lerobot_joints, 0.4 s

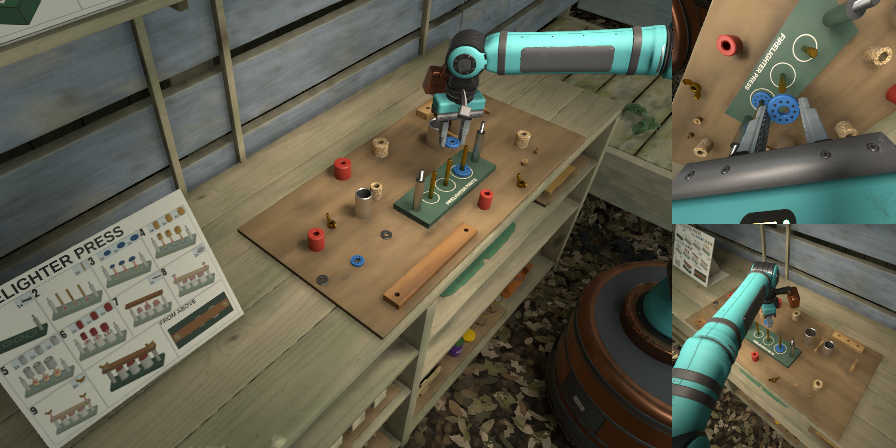R joints -9 9 91 0 80 64, 738 110 169, 0 0 -100, 81 58 0, 38. Camera 513 1213 960, 31 -64 -70, -90 -44 0
{"j1.pos": -9.3, "j2.pos": 8.7, "j3.pos": 90.8, "j4.pos": -0.3, "j5.pos": 80.4, "j6.pos": 63.9, "grip.pos": 34}

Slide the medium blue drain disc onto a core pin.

{"j1.pos": -9.8, "j2.pos": 8.7, "j3.pos": 94.5, "j4.pos": -0.3, "j5.pos": 76.6, "j6.pos": 64.4, "grip.pos": 26}
